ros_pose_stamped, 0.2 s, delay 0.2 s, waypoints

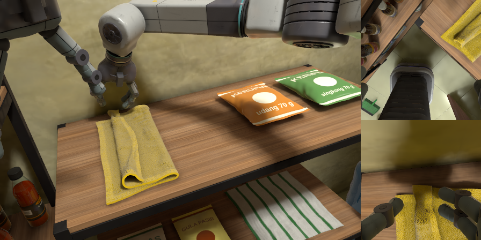R 802 -385 915, 44 -10 -89, -60 -77 -21, 42, tips 0 -30 145, 12 29 147, -12 29 147. L 558 -73 1102, 0 0 -100, 0 -100 0, 126, tips 0 75 145, 12 -74 147, -12 -74 147. Camera 270 80 1244, 48 -71 -51, -85 -52 -9
right_pose: {position: {x: 0.8024, y: -0.3850, z: 0.9148}, orientation: {x: -0.912, y: 0.337, z: -0.231, w: 0.032}}
right_gripper: {position: 0.0421}
right_thumb: {thumb_x: 0.0000, thumb_y: -0.0301, thumb_z: 0.1453}
right_index: {index_x: 0.0115, index_y: 0.0291, index_z: 0.1467}
right_middle: {middle_x: -0.0115, middle_y: 0.0290, middle_z: 0.1466}
left_pose: {position: {x: 0.5581, y: -0.0734, z: 1.1022}, orientation: {x: -1.000, y: 0.000, z: 0.001, w: 0.001}}
left_gripper: {position: 0.1261}
left_thumb: {thumb_x: 0.0000, thumb_y: 0.0751, thumb_z: 0.1454}
left_index: {index_x: 0.0115, index_y: -0.0741, index_z: 0.1465}
left_middle: {middle_x: -0.0115, middle_y: -0.0741, middle_z: 0.1465}

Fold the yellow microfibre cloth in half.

right_pose: {position: {x: 0.8012, y: -0.3841, z: 0.9368}, orientation: {x: -0.914, y: 0.332, z: -0.230, w: 0.032}}
right_gripper: {position: 0.0427}
right_thumb: {thumb_x: 0.0000, thumb_y: -0.0300, thumb_z: 0.1453}
right_index: {index_x: 0.0115, index_y: 0.0292, index_z: 0.1467}
right_middle: {middle_x: -0.0115, middle_y: 0.0292, middle_z: 0.1467}
left_pose: {position: {x: 0.5576, y: -0.0732, z: 1.1023}, orientation: {x: -1.000, y: 0.000, z: 0.001, w: 0.001}}
